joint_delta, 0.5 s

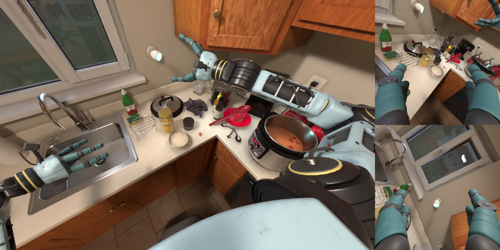R joints 32 80 -23 131 41 -22 74, 547 -207 545, 87 49 -3, 24 -37 90, 112, tips 19 -66 131, 19 66 131, -19 66 131, -19 -66 131. L joints -4 22 14 125 -97 74 -111, 461 171 348, 50 -81 -30, -70 -59 41, 112, tips 19 66 131, 19 -66 131, -19 -66 131, -19 66 131. Torso joints 943. Base. Head -25 49. Camera 124 -33 730, 59 -27 -76, -42 -91 0

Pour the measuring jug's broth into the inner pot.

R490420504488804195762500t500500500i500500500m500500500r500500500 L501500500500501500501500
